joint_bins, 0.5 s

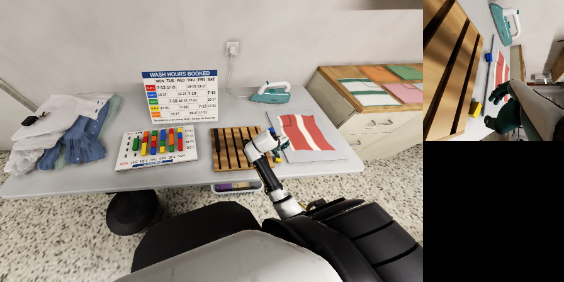R joints -2 21 106 -27 -94 30, 333 -469 811, -39 -42 -82, 73 -68 0, 31, tips 15 24 125, 24 70 125, 7 70 125, -10 40 66, -22 39 59. Torso joints 328. Base. Head -17 52. Camera 85 -27 1419, 55 -18 -81, -30 -95 1

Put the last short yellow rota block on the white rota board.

127 128 126 128 131 130 105 128 124 128 128 131 128 127 131 128 128 128 128 128 128 128 128 128 128 128 128 128
